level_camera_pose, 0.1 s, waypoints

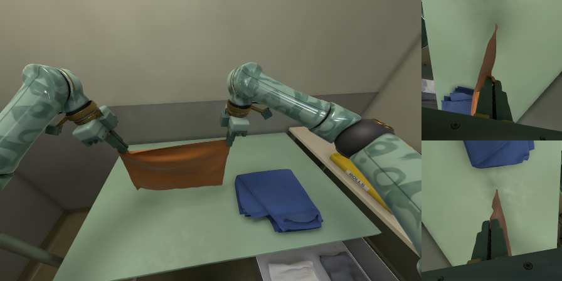R 64 308 385, -11 99 8, 11 9 -99, 2. L -281 294 340, 28 95 13, -16 -8 98, 2. Base. Head -8 38. Camera 1427, 0 62 79, 100 0 0
R516577346489599508511509401002 L430573335528595513484492598002 B500500500 E500500

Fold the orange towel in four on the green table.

R516585345489599507511508401003 L430583334529595513484492598004 E500502
